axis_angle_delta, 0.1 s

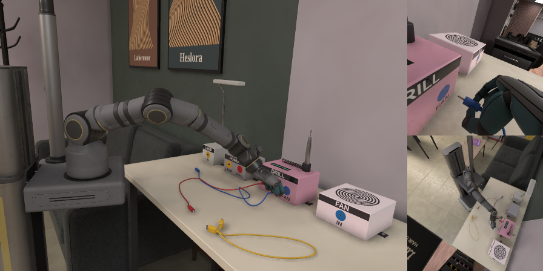R 681 -159 41, 43 14 -89, 31 -95 0, 4, tips 16 26 90, 16 48 91, 5 38 54. Base. Camera 173 -970 460, 27 93 -23, 96 -27 4

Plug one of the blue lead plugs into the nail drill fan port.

position: 1.1 0.4 -0.6; rotation: -0.04 0.97 0.25 1.0; gripper: 0.0; thumb: 0.1 0.3 -0.1; index: 0.1 -0.3 -0.2; middle: 0.0 0.0 0.0
